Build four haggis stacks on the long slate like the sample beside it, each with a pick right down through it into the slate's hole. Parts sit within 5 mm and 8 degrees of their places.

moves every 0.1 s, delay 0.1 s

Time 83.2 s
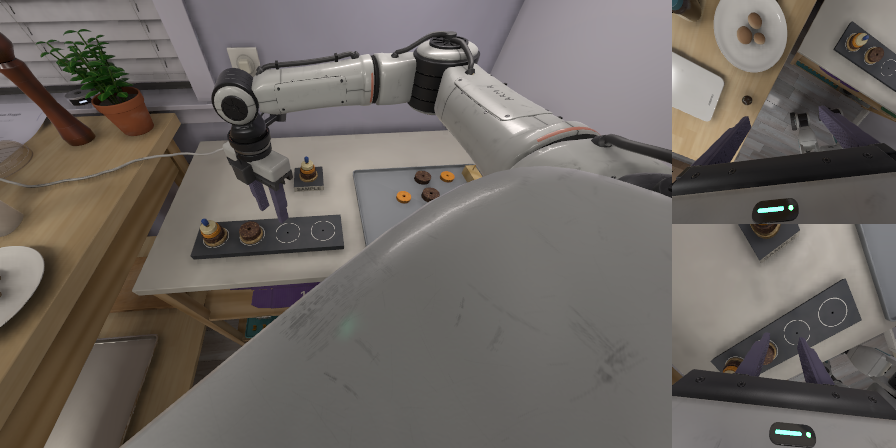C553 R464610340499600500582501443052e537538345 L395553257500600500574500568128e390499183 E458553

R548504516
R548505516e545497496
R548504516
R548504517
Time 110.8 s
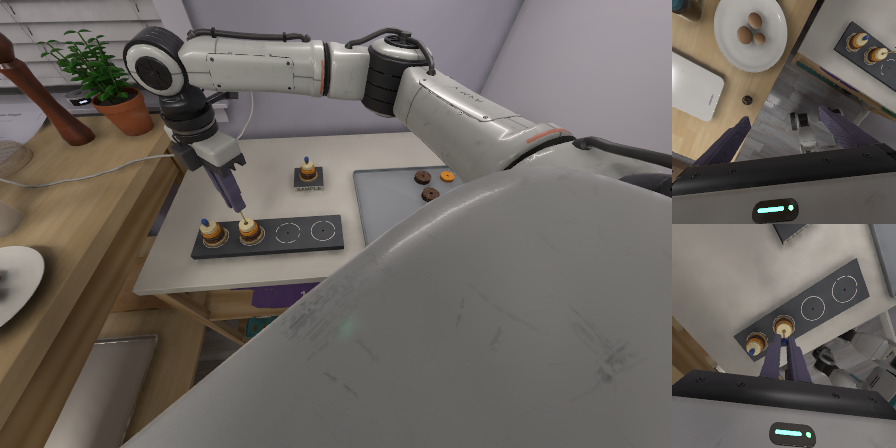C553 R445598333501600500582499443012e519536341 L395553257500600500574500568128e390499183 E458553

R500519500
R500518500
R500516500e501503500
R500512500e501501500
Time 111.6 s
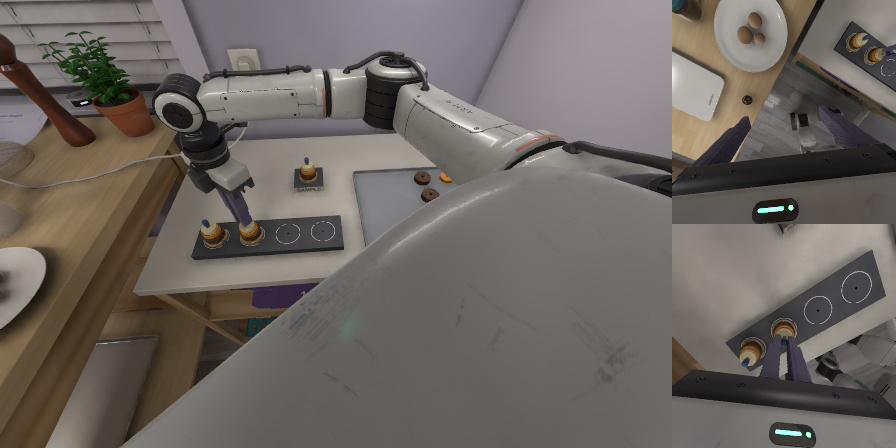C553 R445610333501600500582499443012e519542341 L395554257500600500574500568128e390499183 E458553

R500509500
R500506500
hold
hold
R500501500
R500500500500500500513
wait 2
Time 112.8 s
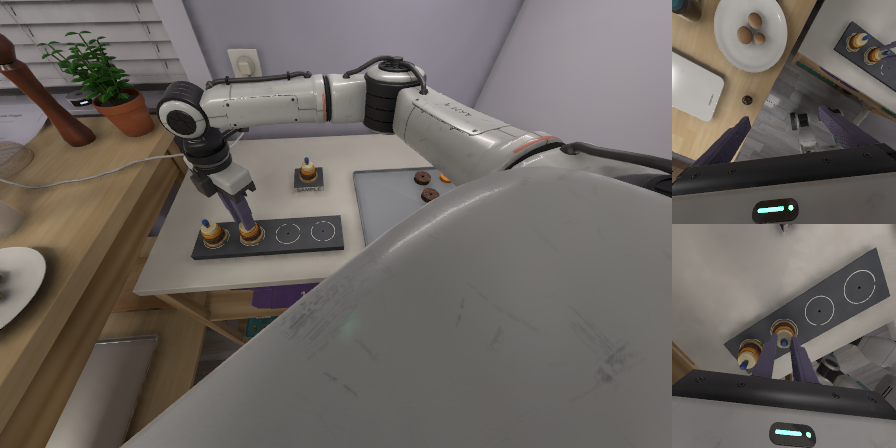C553 R445612333501600500582500443025e519543341 L395554257500600500574500568128e390499183 E458553

hold
hold
R500489500
R503478500
R518477499
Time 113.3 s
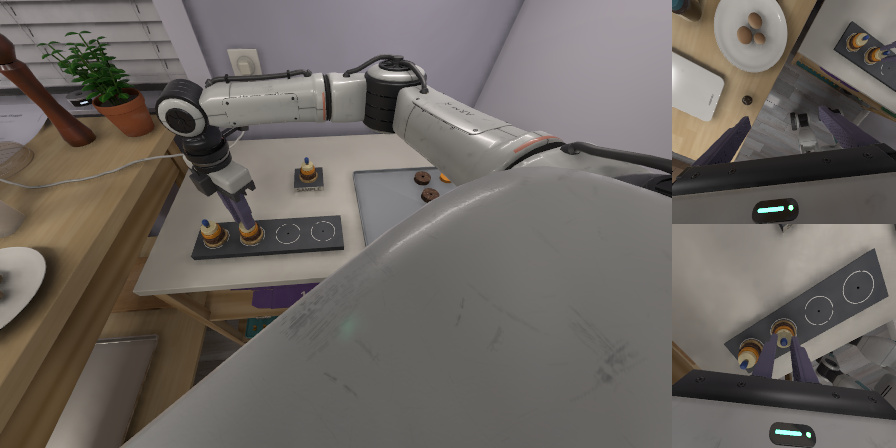C553 R445610333501600500582500443025e520542341 L395554257500600500574500568128e390499183 E458553

R535482499500500500540
R547491500500500500540
R553501499499500500540
R555507498499500499540e553501505
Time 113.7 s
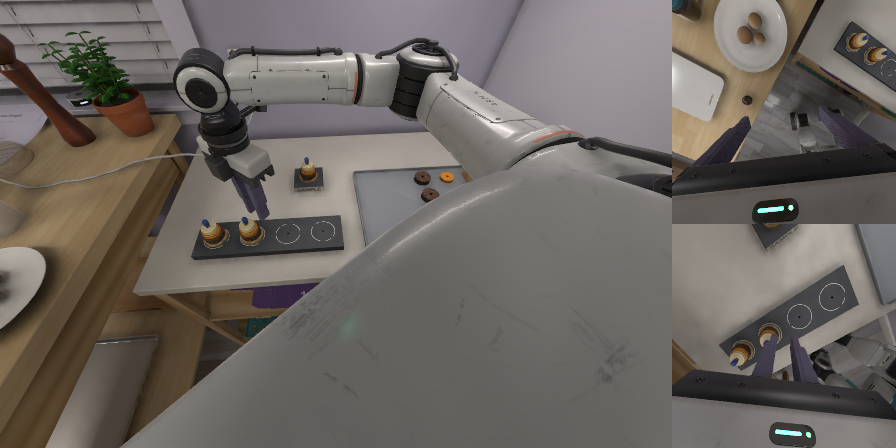C553 R459602333500600501582501443025e533540345 L395554257500600500574500568128e390499183 E458553

R555509498499500499540e554499501
R555511498499500499523
R555511499
R554510499
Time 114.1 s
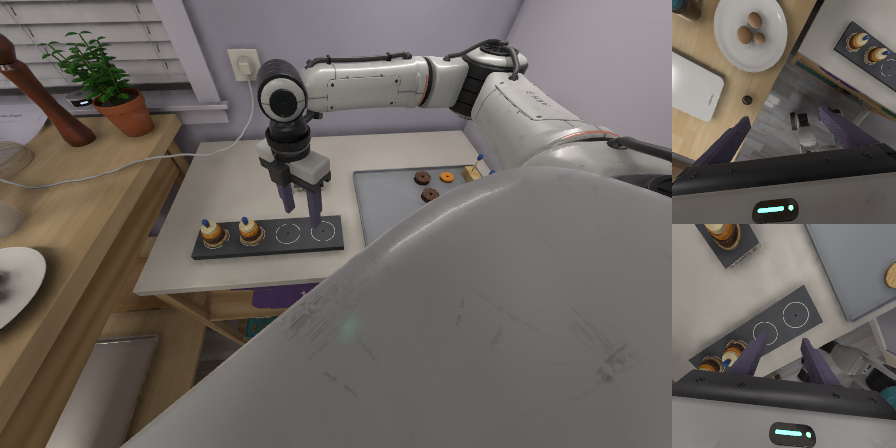C553 R483605333500600500582500443065e557540346 L395554257500600500574500568128e390499183 E458553

R555509499
R555509499
R554510499
R554510498500500500500
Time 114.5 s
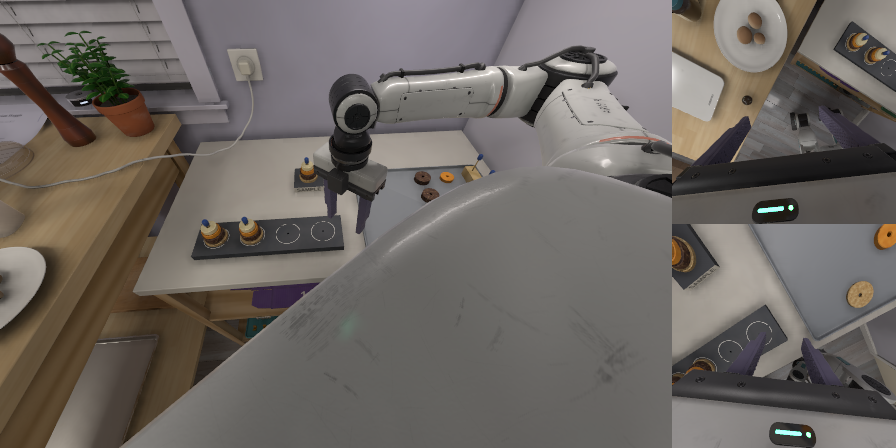C553 R507610333500600500582500443066e582540338 L395554257500600500574500568128e390499183 E458553

R554510498
R554511499
R553511499
R548512499
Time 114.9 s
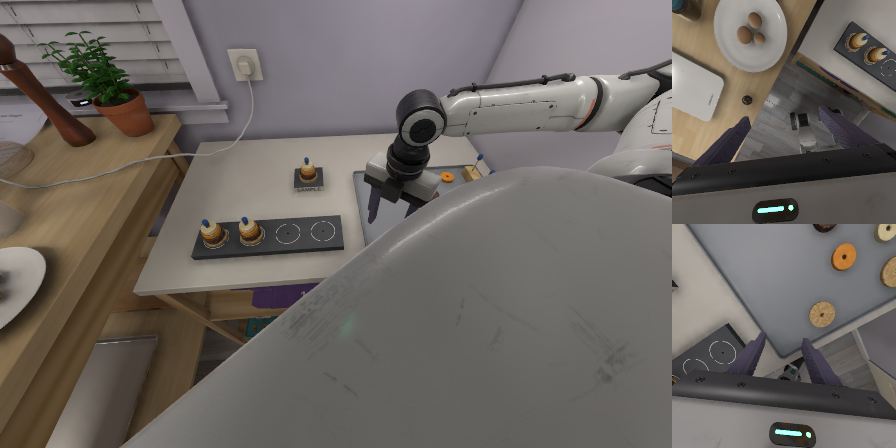C553 R531614332499600500582501443066e605535320 L395554257500600500574500568128e390499183 E458553

R541512499
R529511500e513494476
R518510500
R508506500
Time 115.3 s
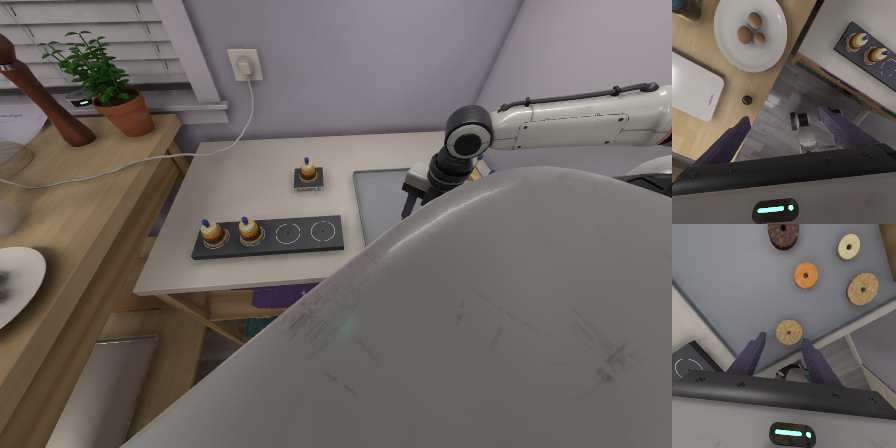C553 R549620332499600500582500443066e616529305 L395554257500600500574500568128e390499183 E458553

R502502500
hold
hold
hold
R500506500
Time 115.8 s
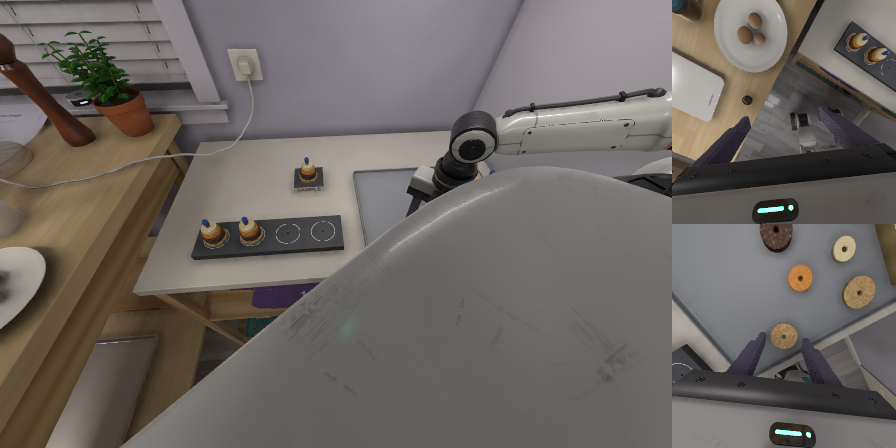C553 R551621332500600500582500443066e616529303 L395554257500600500574500568128e390499183 E458553

R500512500
R500514501
R500513501
R500510500
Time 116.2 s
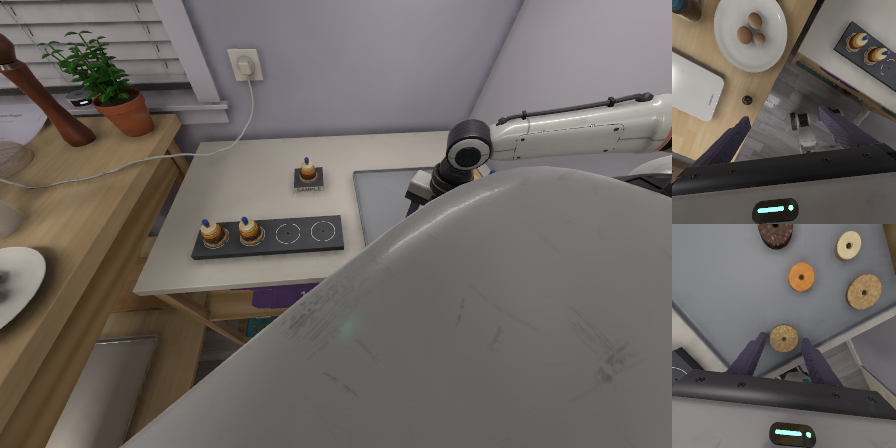C553 R551625332500600500582500443066e615529305 L395554257500600500574500568128e390499183 E458553

R500507500
hold
hold
R500500500500500500486
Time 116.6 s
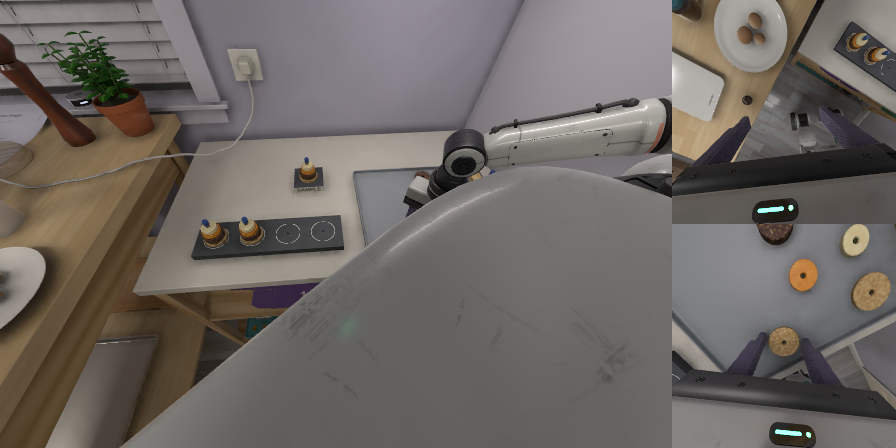C553 R551629332500600500582500443066e615530307 L395554257500600500574500568128e390499183 E458553

hold
hold
hold
hold
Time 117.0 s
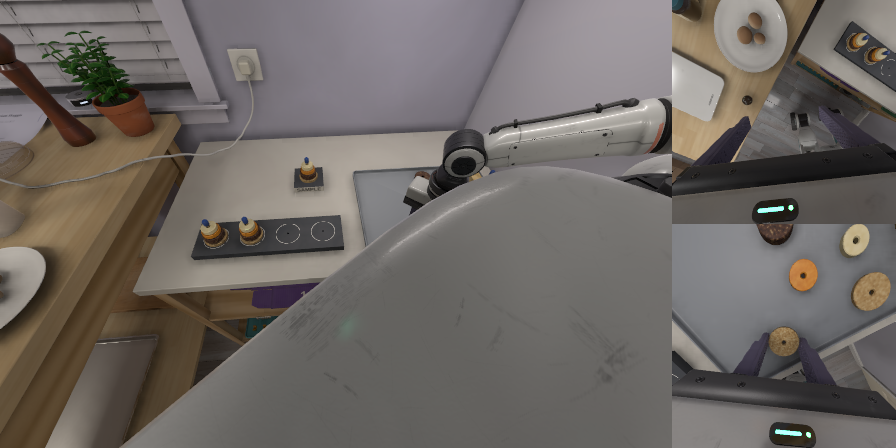C553 R551629332500600500582500443054e615530307 L395554257500600500574500568128e390499183 E458553

hold
R500489500
R497478500
R481475501
R464477502
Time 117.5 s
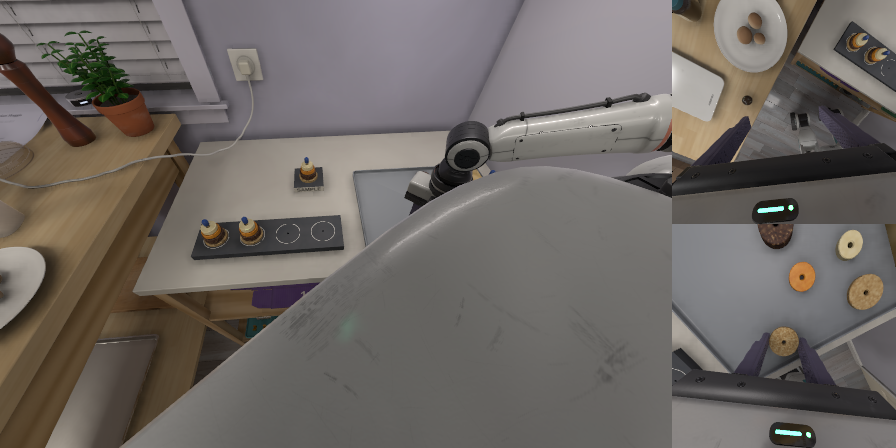C553 R551624332500600500582500443054e616529305 L395554257500600500574500568128e390499183 E458553

R453485502
R447493502
R445497503
R445499503e452514543
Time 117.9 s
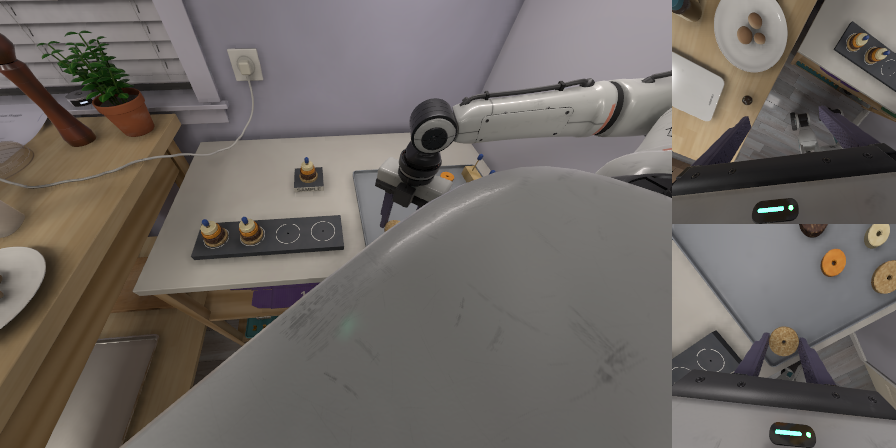C553 R532617333500600500582500443054e604535321 L395554257500600500574500568128e390499183 E458553

R444500503e450512537
R444500503e446509532
R445500502
R445500503
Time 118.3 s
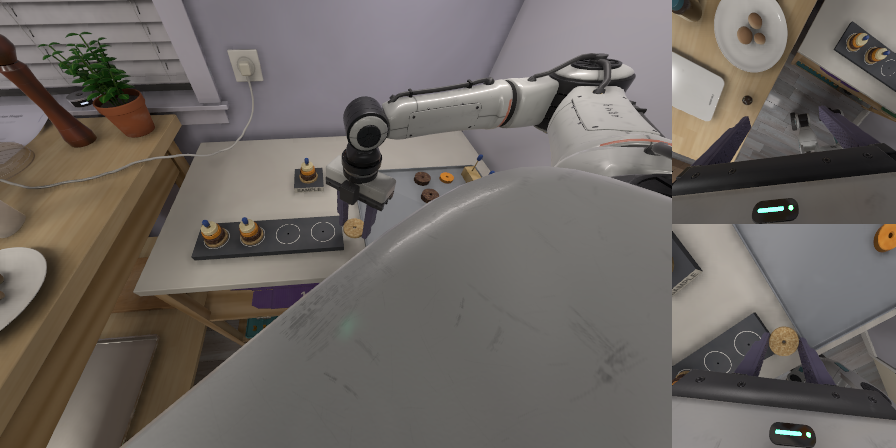C553 R507617334501600499582499442054e581541338 L395554257500600500574500568128e390499183 E458553

R445501503
R446502502
R450503502
R457504502
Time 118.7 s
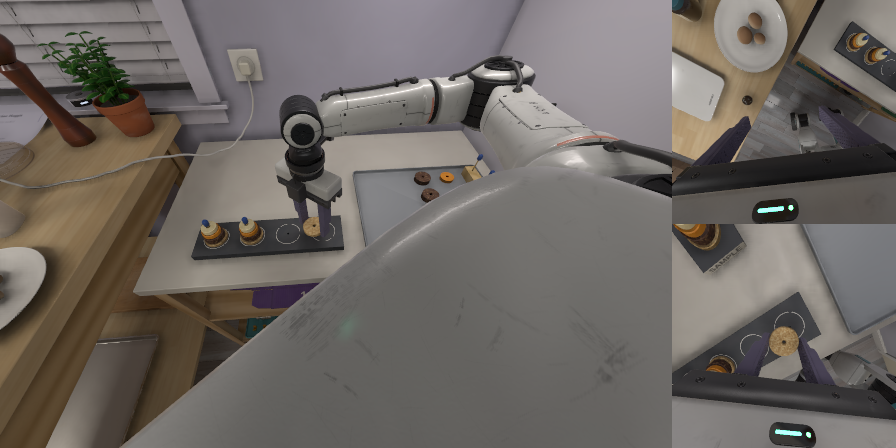C553 R483617335501600499582499443054e556545345 L395554257500600500574500568128e390499183 E458553

R470506502
R482507501
R492505501
hold
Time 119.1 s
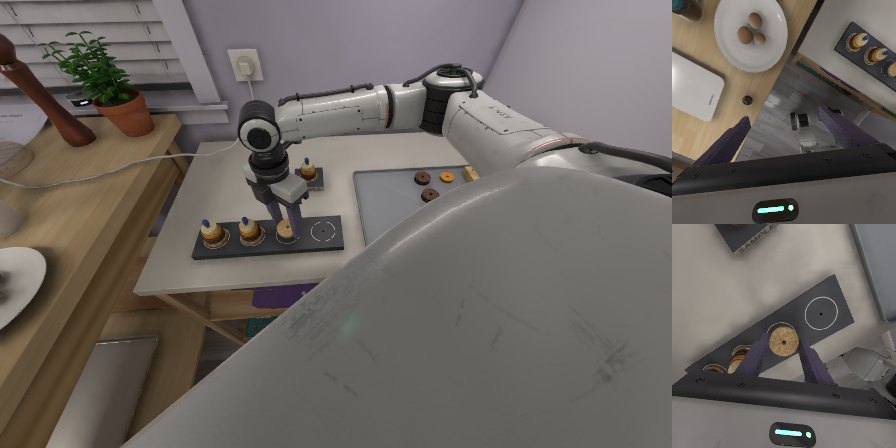C553 R468620335501600499582499443054e542547345 L395554257500600500574500568128e390499183 E458553

hold
R500500500
hold
hold
hold
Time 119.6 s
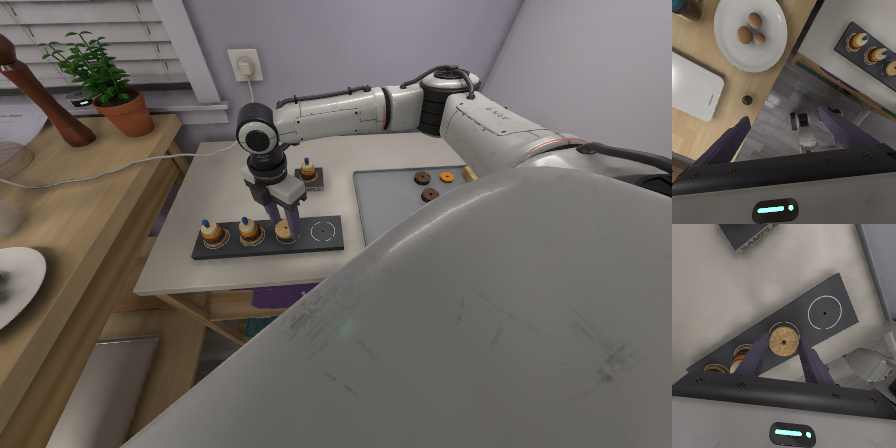C553 R468620335500600500582500443054e542547345 L395554257500600500574500568128e390499183 E458553

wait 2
R500505500
R500509501
R500510501
R500508500
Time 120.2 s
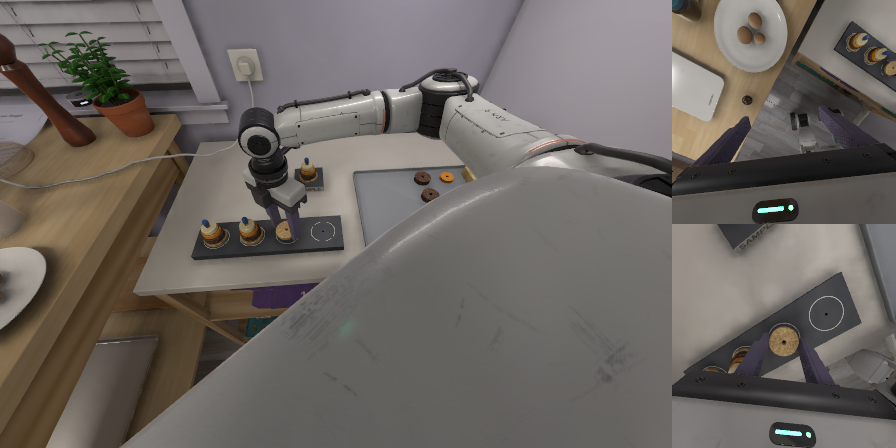C553 R468623336500600500582500443054e542548345 L395554257500600500574500568128e390499183 E458553

R500506499
R500503500500500500510
R500501500
hold
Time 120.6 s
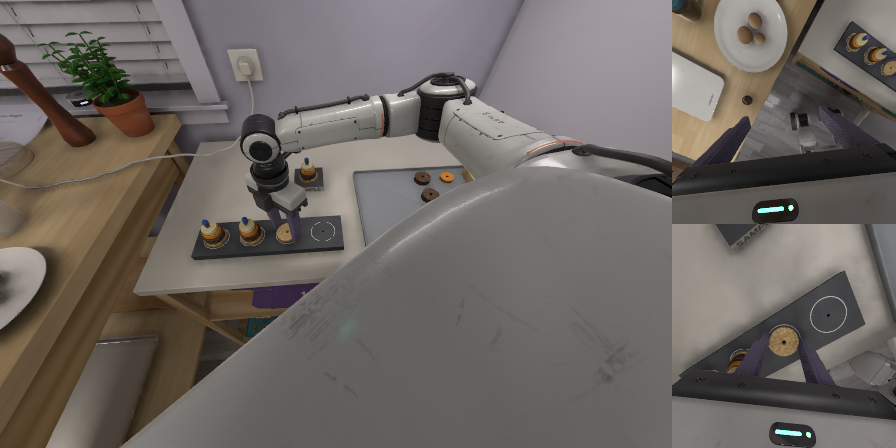C553 R468625336500600500582500443054e542549345 L395554257500600500574500568128e390499183 E458553

hold
hold
hold
R501490500
R505480502e505489502
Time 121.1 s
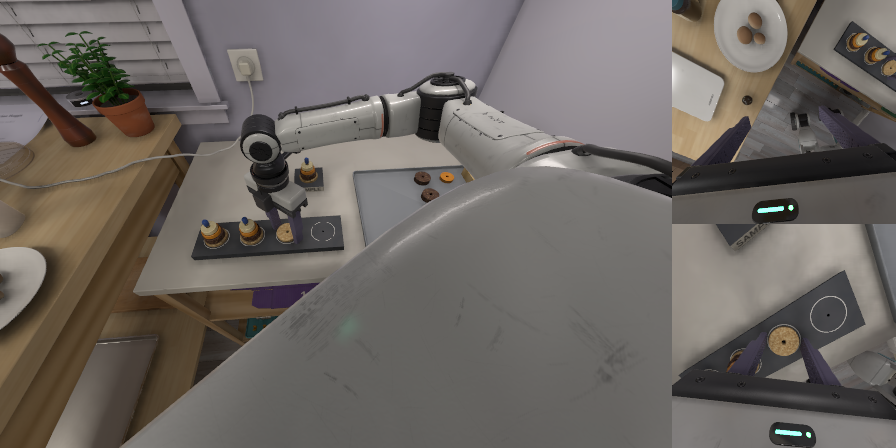C553 R468625335500600500582500443064e542550345 L395554257500600500574500568128e390499183 E458553

R520479508e521485503
R537483513500500500495
R546490516
R549495517
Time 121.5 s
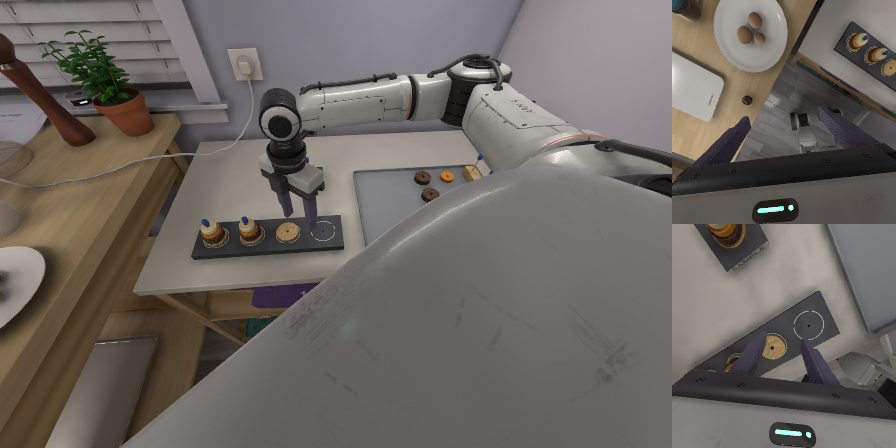C553 R479616340499600500582501443064e551544346 L395554257500600500574500568128e390499183 E458553

R551499517
R551501518
R551502518
R551502518
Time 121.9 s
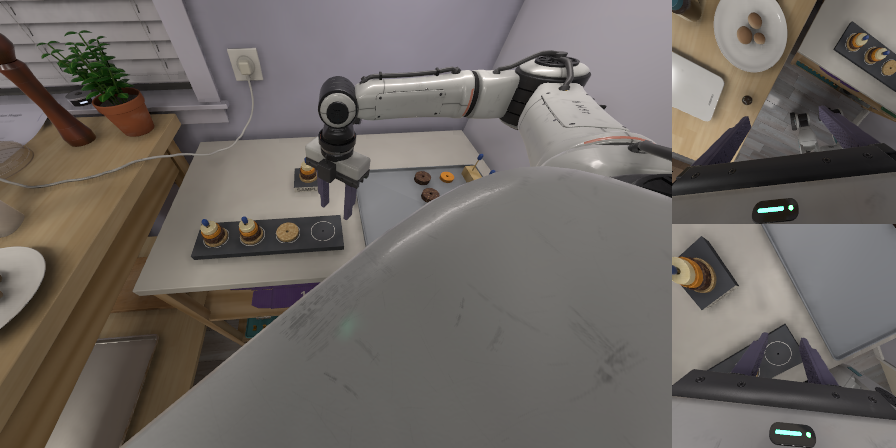C553 R501615348499600500582501443059e574542341 L395554257500600500574500568128e390499183 E458553

R550502517
R550502517
R550501518
R551501518
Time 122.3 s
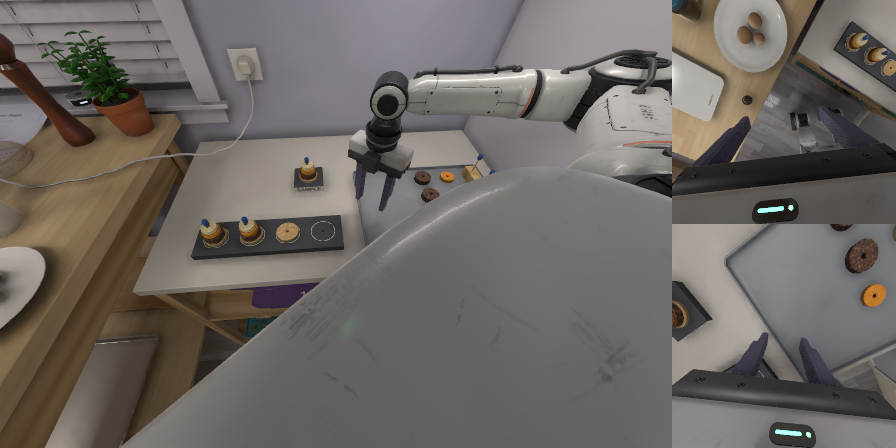C553 R524616356499600500582500443059e593539332 L395554257500600500574500568128e390499183 E458553

R551502518
R550502518
R550503517
R550504517
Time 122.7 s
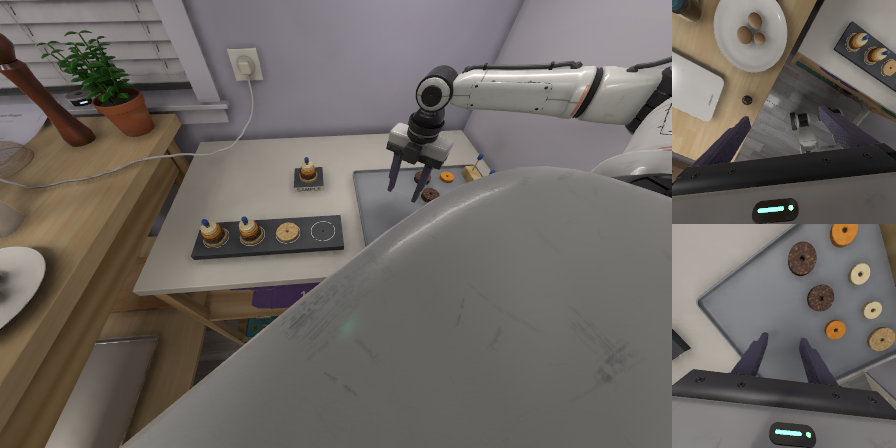C553 R547617364499600500582500443059e605535321 L395554257500600500574500568128e390499183 E458553

R545505516
R538506513
R527507509
R517507506
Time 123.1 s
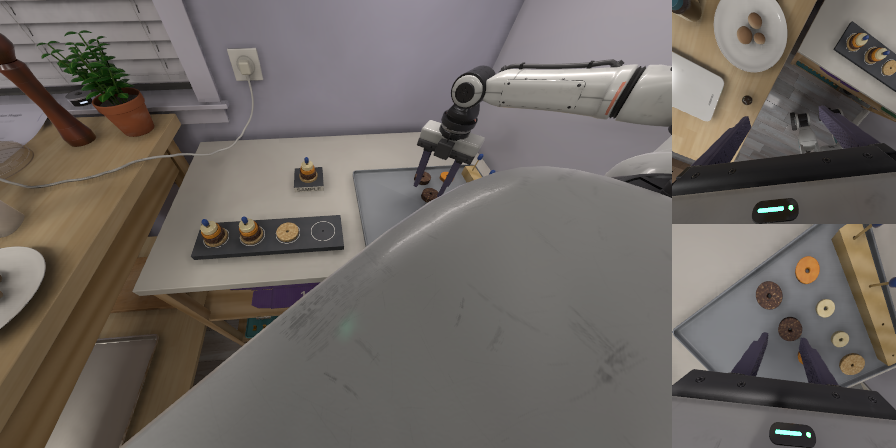C553 R565619370499600500582500443059e610532314 L395554257500600500574500568128e390499183 E458553

R507505503
hold
R500500500
hold
hold
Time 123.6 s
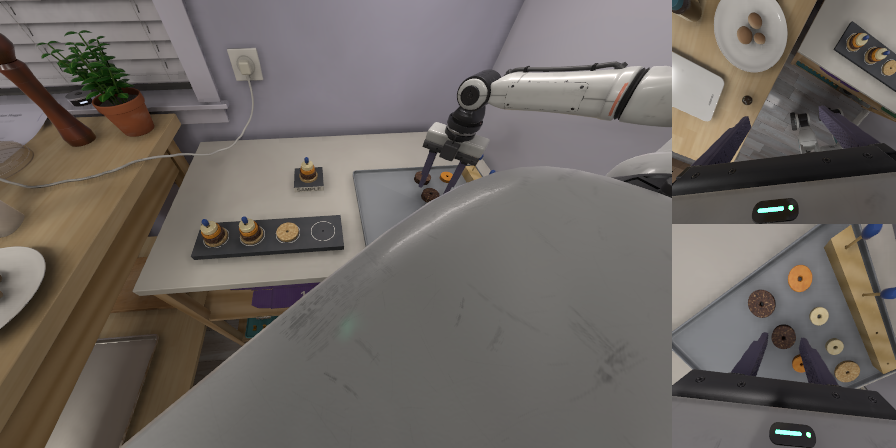C553 R568621371500600500582500443059e611532313 L395554257500600500574500568128e390499183 E458553

R500508500
R500515500
R499515500
R500511500
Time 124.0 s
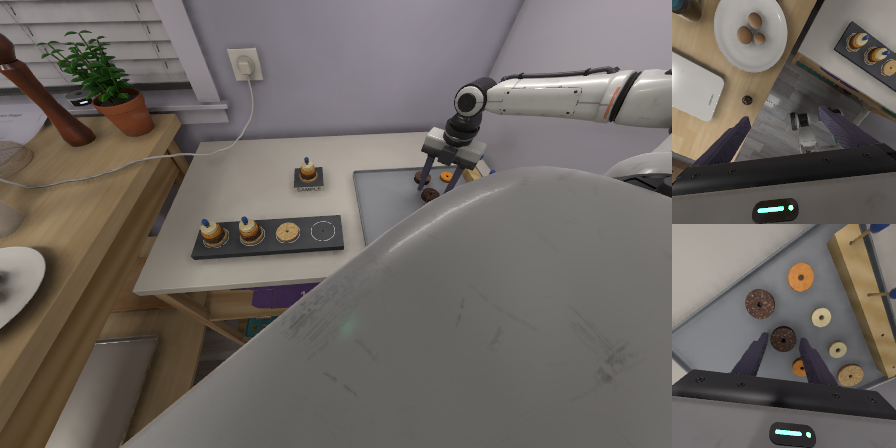C553 R568625371500600500582500443059e610532314 L395554257500600500574500568128e390499183 E458553

R500506500
hold
hold
R500499500500500500486
hold
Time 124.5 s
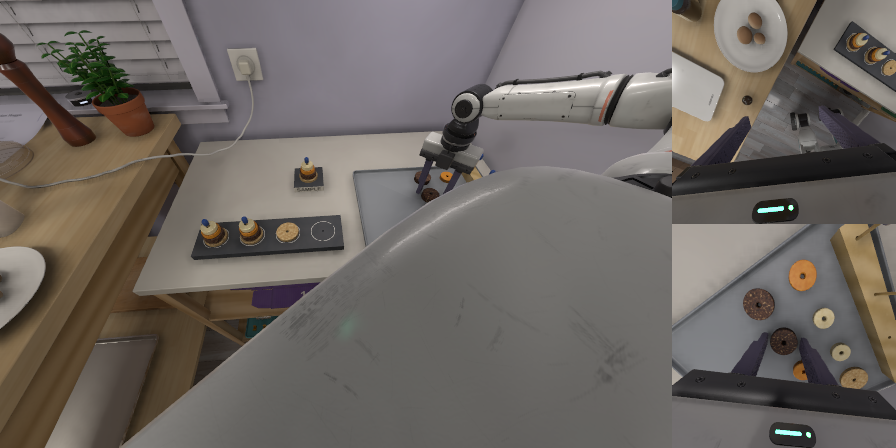C553 R568627371500600500582500443059e609532315 L395554257500600500574500568128e390499183 E458553

hold
hold
hold
hold
R500489500e504502496
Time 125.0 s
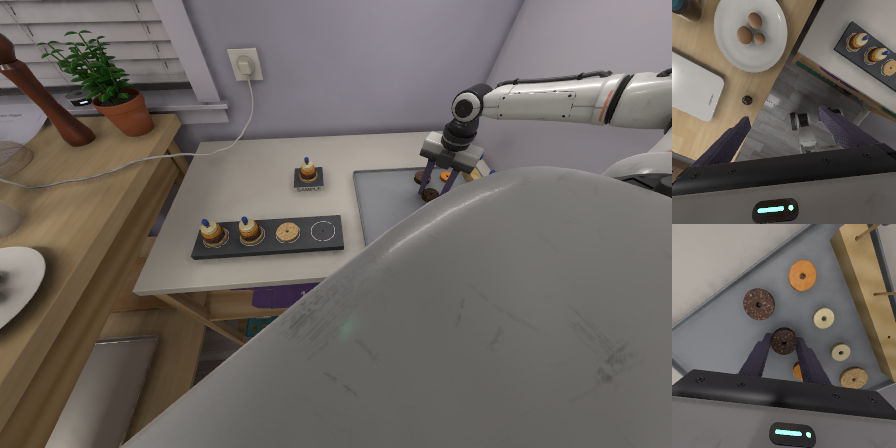C553 R568627371500600500582500443046e609532315 L395554257500600500574500568128e390499183 E458553

R498479499
R484475494
R467477489
R456484485
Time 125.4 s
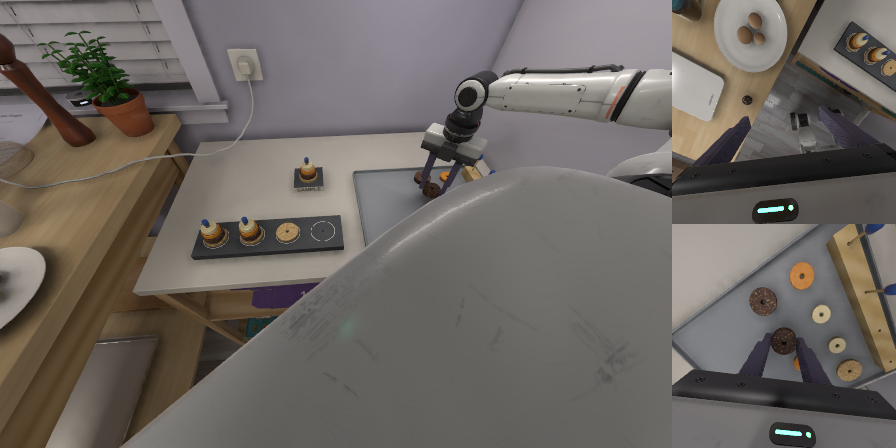C553 R565620370500600500582500443046e610533314 L395554257500600500574500568128e390499183 E458553

R451491483
R449495482
R448498482
R448499482
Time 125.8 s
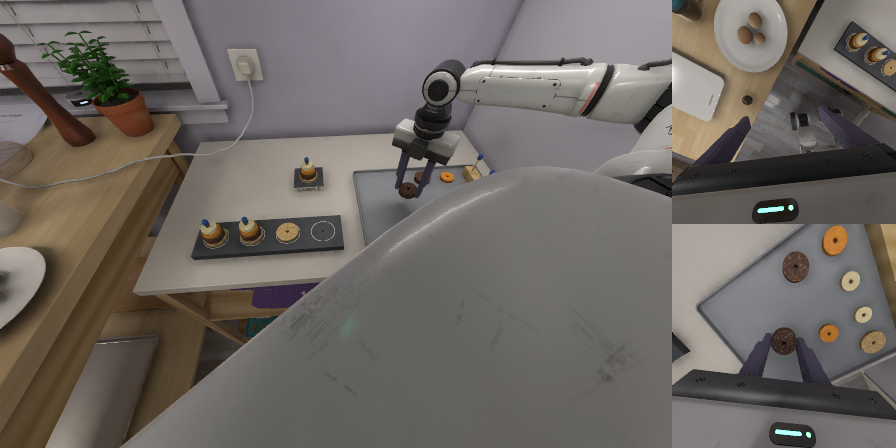C553 R544615363500600500582500443046e605535321 L395554257500600500574500568128e390499183 E458553

R449499482
R449499482e469505526
R449498482
R449498482
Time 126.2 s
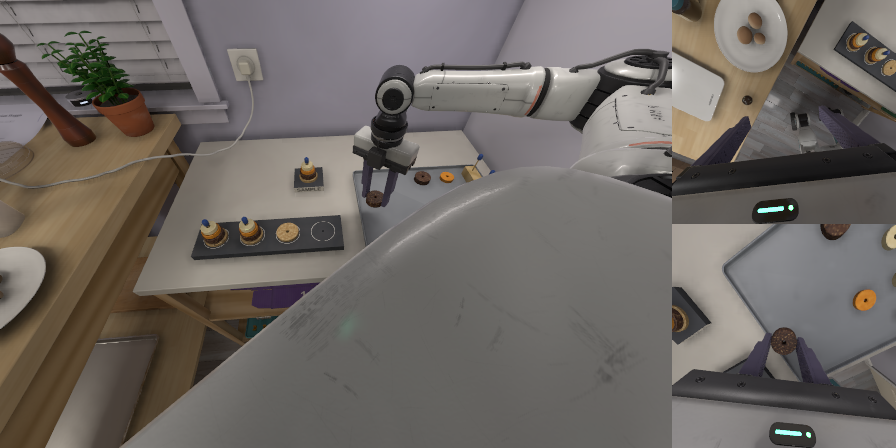C553 R521615355500600500582499443046e592539332 L395554257500600500574500568128e390499183 E458553

R449499482
R448499482
R448499482
R449499482e450503513
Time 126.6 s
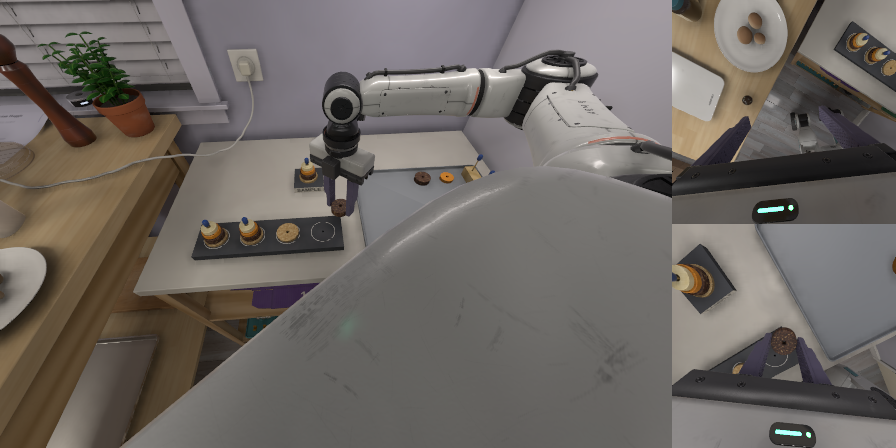C553 R498614346500600500582500443046e573542342 L395554257500600500574500568128e390499183 E458553

R450500483
R454502484
R461504486
R472506490
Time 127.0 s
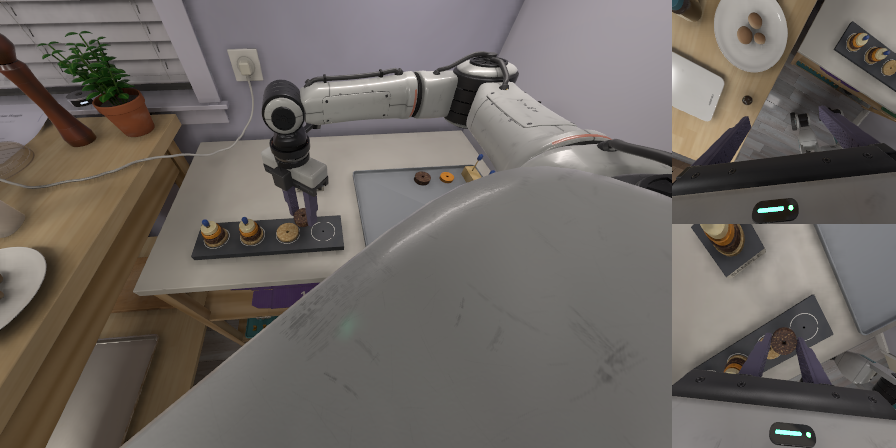C553 R476614339501600500582499443046e551544346 L395554257500600500574500568128e390499183 E458553

R483506494
R492504498
hold
hold
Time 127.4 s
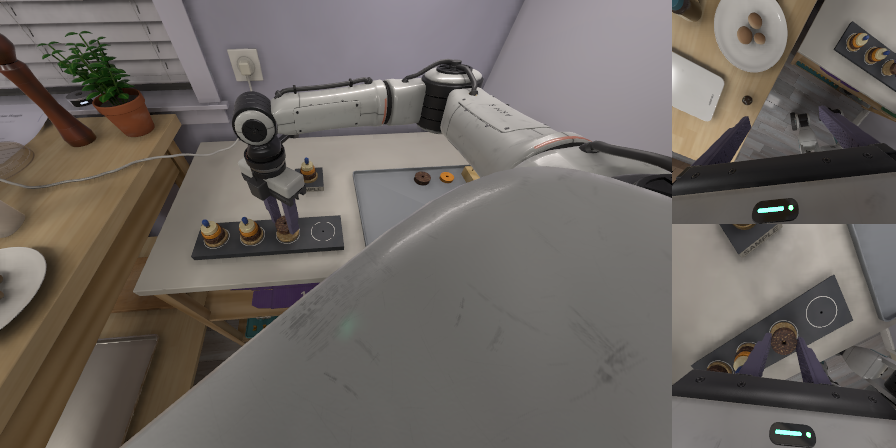C553 R468616335500600500582500443046e542546345 L395554257500600500574500568128e390499183 E458553

hold
hold
R500505500
R500510500
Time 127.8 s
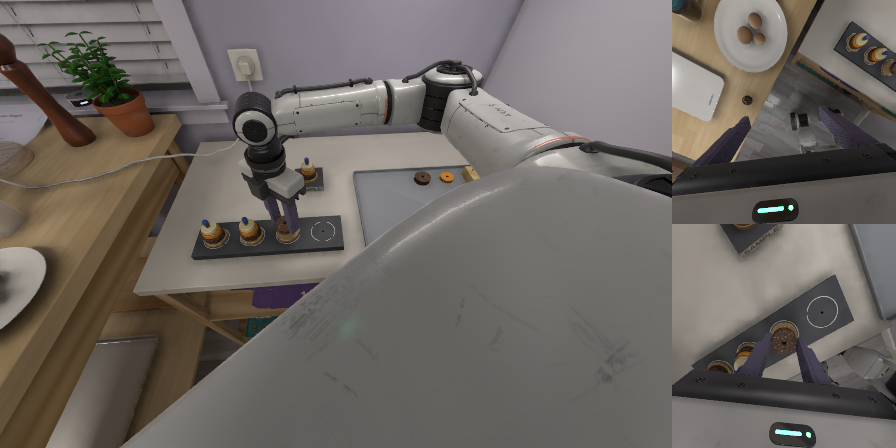C553 R468617336500600500582500443046e542546345 L395554257500600500574500568128e390499183 E458553

R501510500
R501508500
R500505500
R499503500500500500511
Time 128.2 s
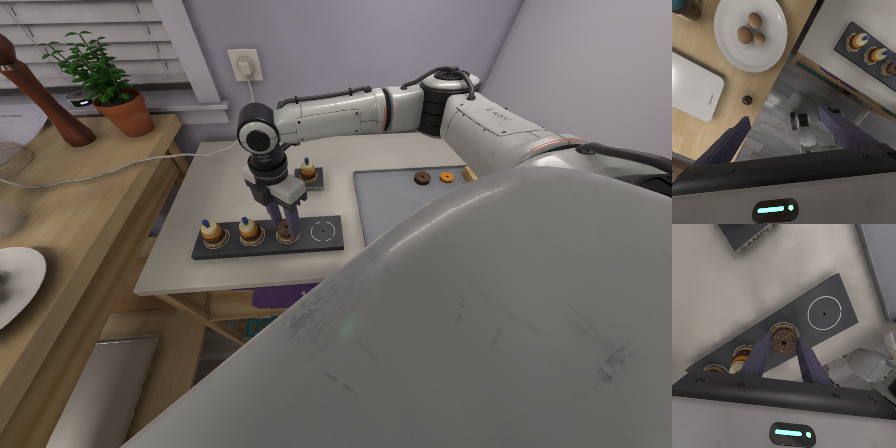C553 R468621336500600500582500443046e542548345 L395554257500600500574500568128e390499183 E458553

hold
hold
hold
hold
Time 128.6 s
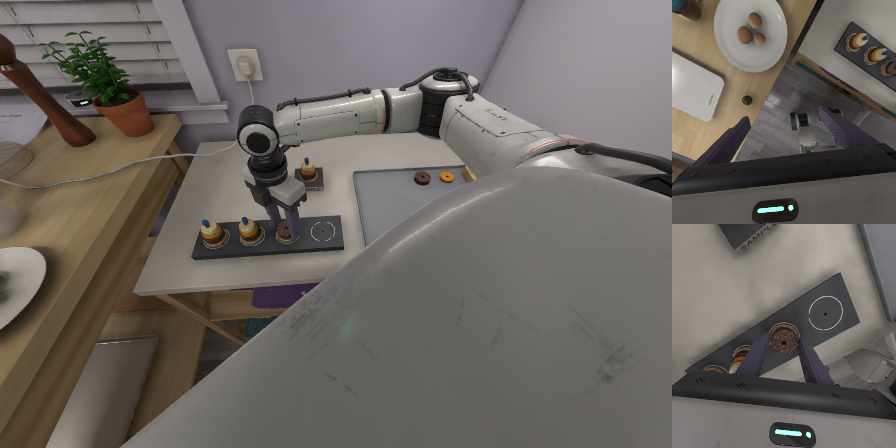C553 R468621336500600500582500443057e542548345 L395554257500600500574500568128e390499183 E458553

hold
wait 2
R501490500
R503479500
R517476503e516487502
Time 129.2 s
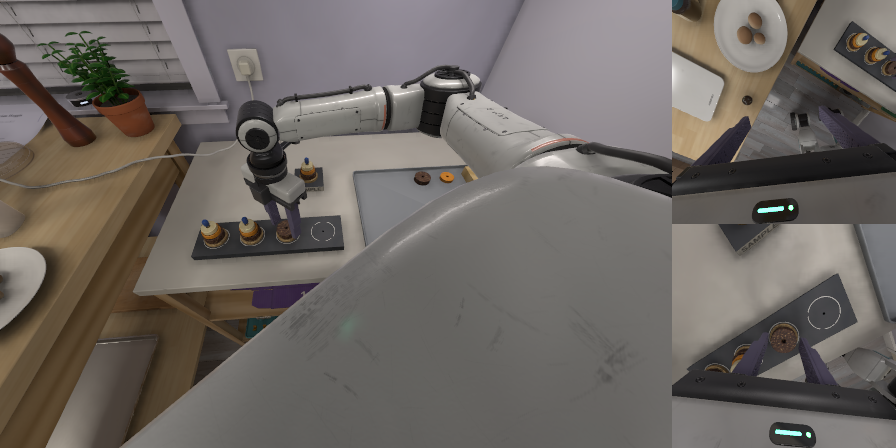C553 R468618335500600500582500443057e542547345 L395554257500600500574500568128e390499183 E458553

R533479505500500500495e532487501
R544488507e544492498
R550497508e551495494
R553502508e553494490
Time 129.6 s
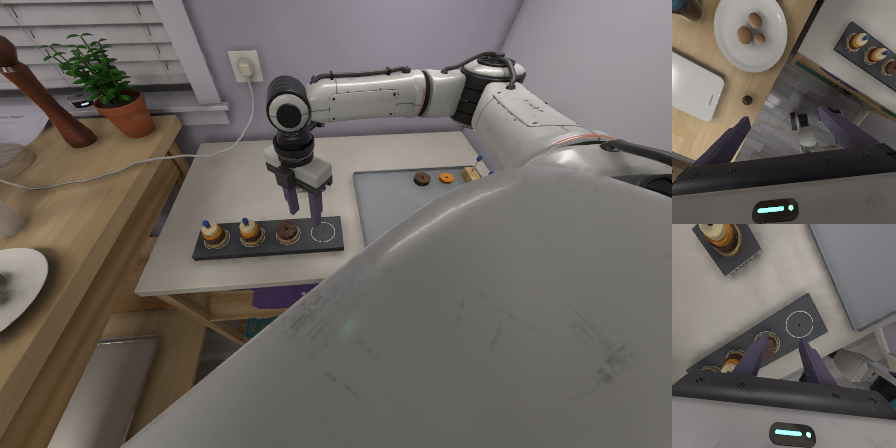C553 R483612338499600500582501443057e555543345 L395555257500600500574500568128e390499183 E458553

R553503508
R552504508
R553505508
R552505509
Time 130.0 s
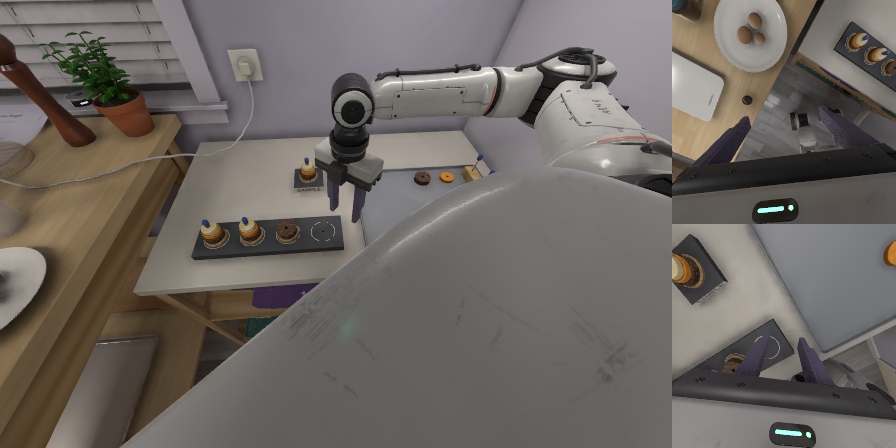C553 R507612342499600500582501443052e579540339 L395554257500600500574500568128e390499183 E458553

R552504508
R552504508
R553505508
R553505508
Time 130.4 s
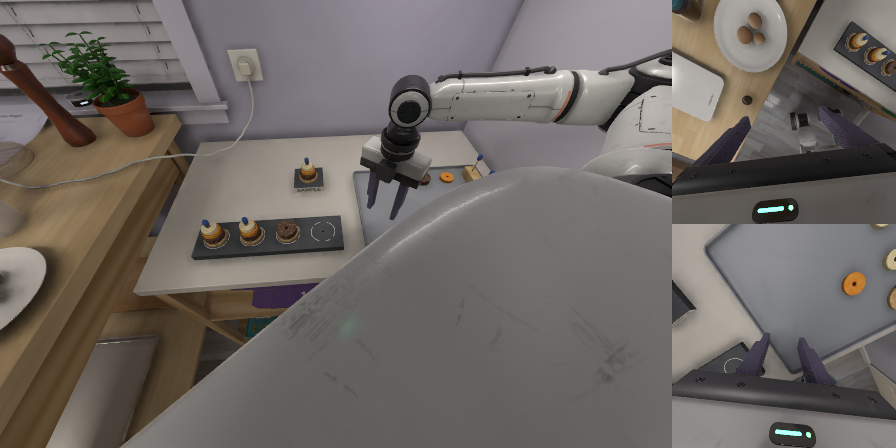C553 R530614346499600500582500443052e600537326 L395554257500600500574500568128e390499183 E458553

R552505509
R552505509
R551507508e520494468
R546508507
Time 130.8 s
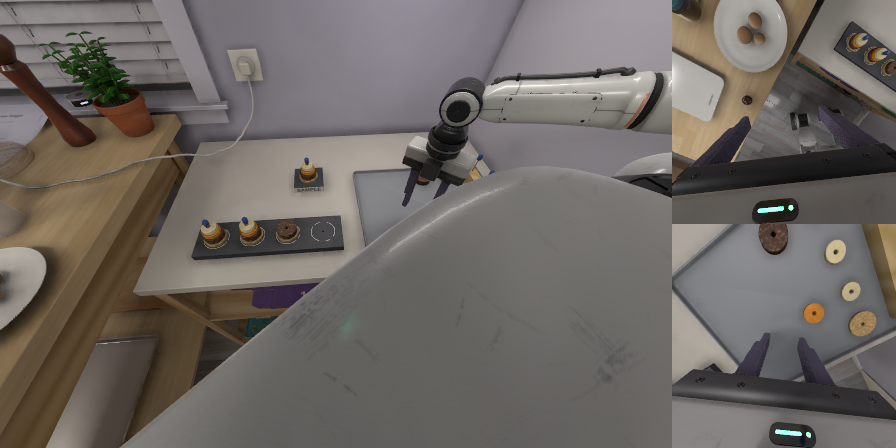C553 R554617350500600500582500443052e613531310 L395554257500600500574500568128e390499183 E458553

R539508507
R528509504
R517508503
R508505501
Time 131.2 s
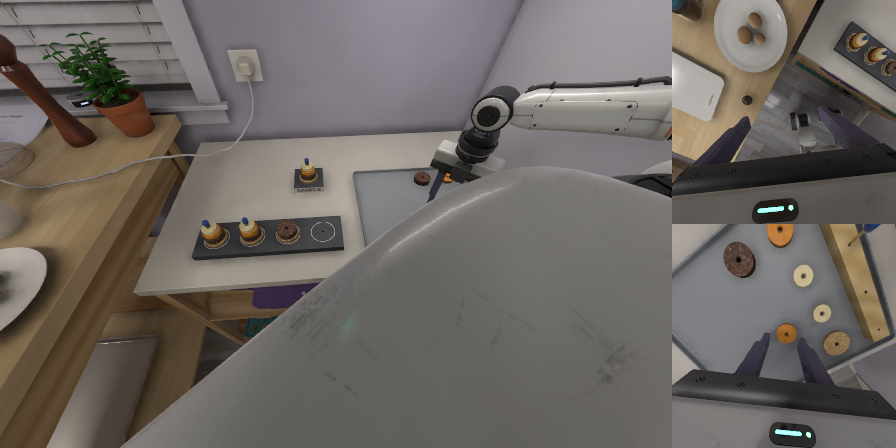C553 R569621352499600500582500443052e618530301 L395554257500600500574500568128e390499183 E458553

hold
hold
hold
hold
R499506501
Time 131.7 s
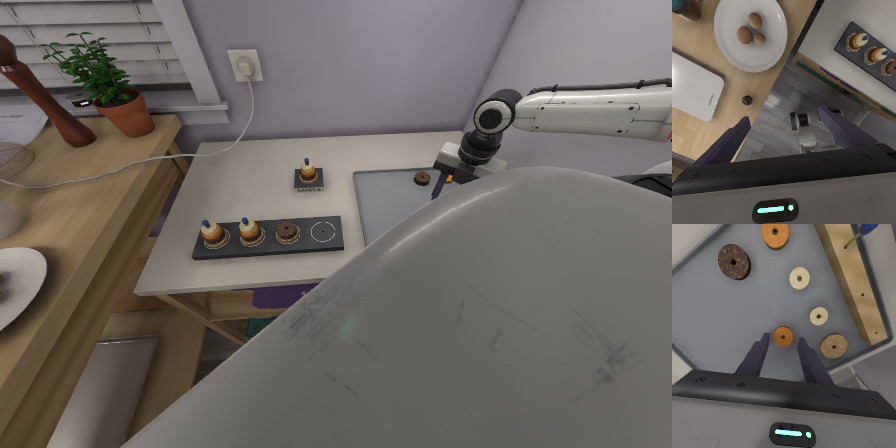C553 R570622352500600500582500443052e618529300 L395554257500600500574500568128e390499183 E458553

R499512501
R500513500
R500512499
R500509500
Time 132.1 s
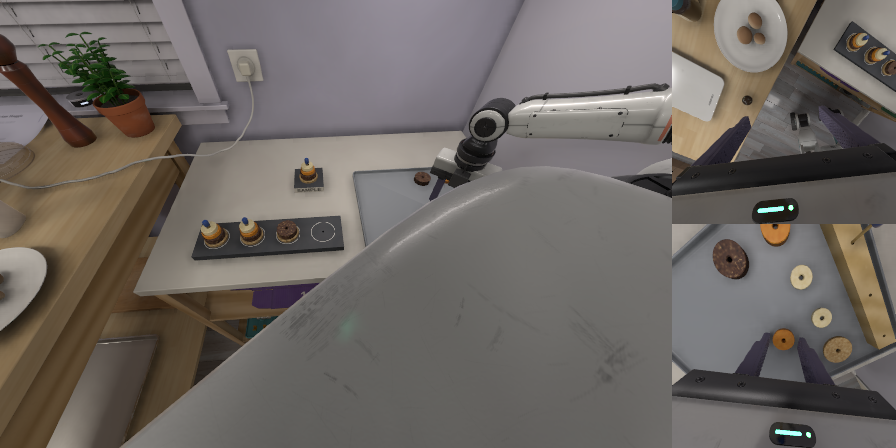C553 R570626352500600500582500443052e617529302 L395554257500600500574500568128e390499183 E458553

R500506500
R500503500
hold
hold
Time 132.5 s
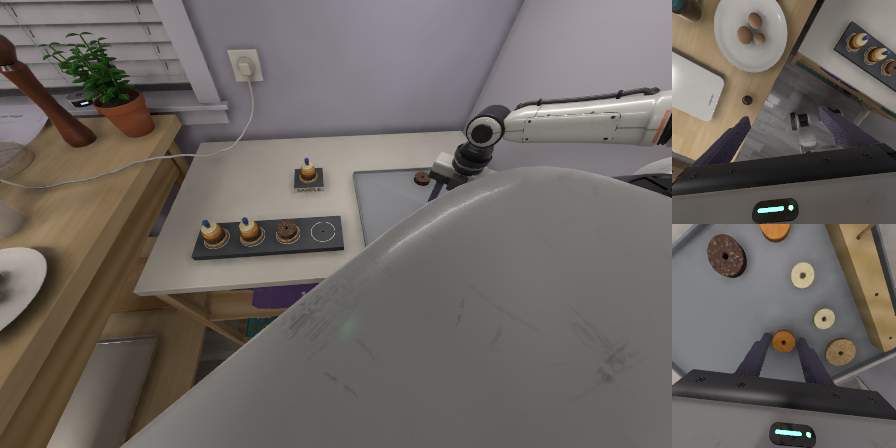C553 R570629352500600500582500443052e617530303 L395554257500600500574500568128e390499183 E458553

R500500500500500500487
hold
hold
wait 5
R500490500
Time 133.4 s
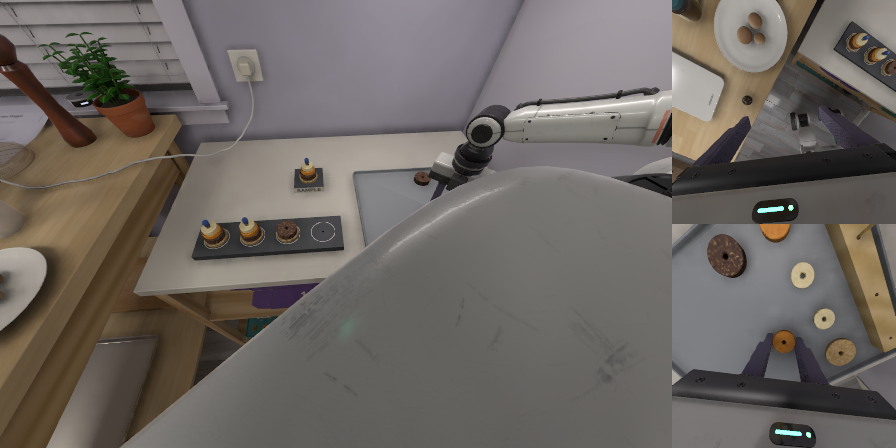C553 R570629352500600500582500443041e617530303 L395554257500600500574500568128e390499183 E458553

R498479500
R484474497
R468475495
R457482493
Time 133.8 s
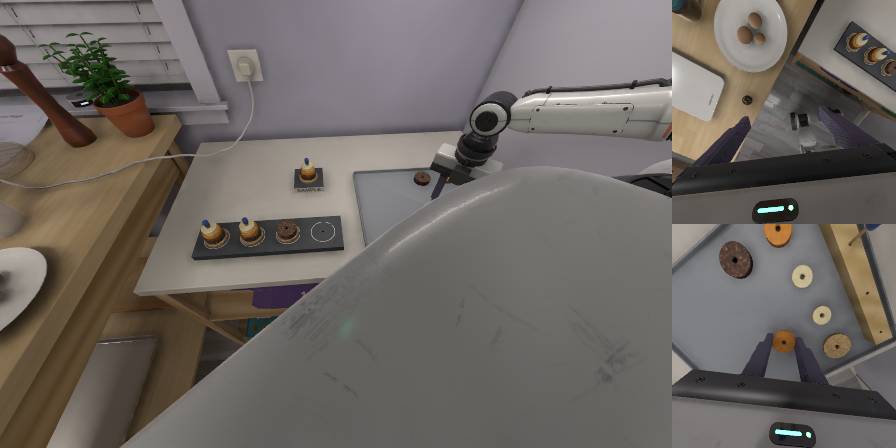C553 R567621352500600500582500443041e617529302 L395554257500600500574500568128e390499183 E458553

R451489492
R448494492
R447496492
R447496491
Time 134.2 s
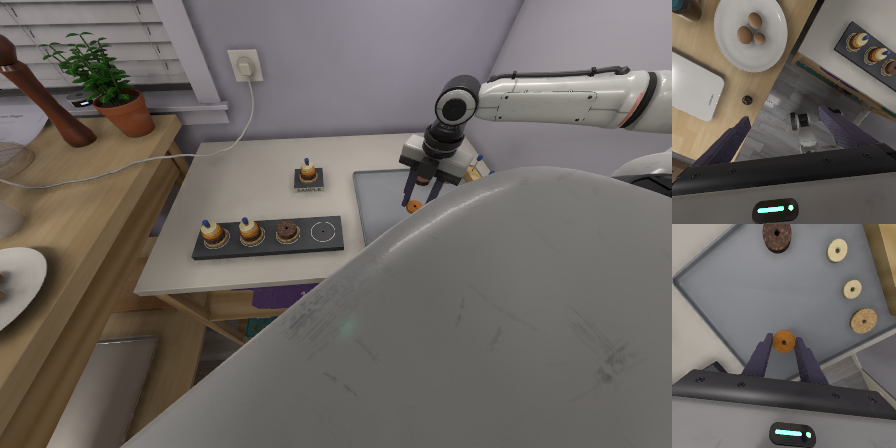C553 R546615349500600500582500443041e610532314 L395554257500600500574500568128e390499183 E458553

R448496491
R447497492
R447497492
R448496492e457508529
